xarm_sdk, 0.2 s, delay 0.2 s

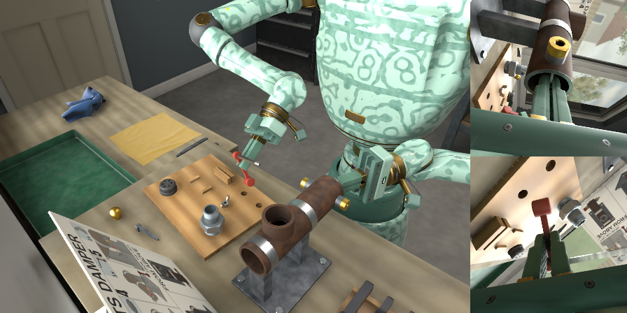R 479 -82 97, 80 6 -60, 26 87 43, 7. L 432 130 130, 94 -34 0, 0 -1 100, 1. Base. Camera 885 397 609, -49 -62 -62, -75 66 -5
right.set_servo_cartesian([478.7, -81.6, 96.5, 144.5, 42.3, 137.7])
right.set_gripper_position(57)
left.set_servo_cartesian([432.2, 130.4, 130.3, 90.0, -0.3, 69.9])
left.set_gripper_position(11)
base.move(0.0, 0.0, 0.0)

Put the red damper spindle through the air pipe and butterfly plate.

right.set_servo_cartesian([461.2, -64.5, 102.5, 176.9, 59.6, 181.4])
right.set_gripper_position(0)
left.set_servo_cartesian([432.1, 130.5, 130.3, 90.0, -0.3, 69.9])
left.set_gripper_position(0)
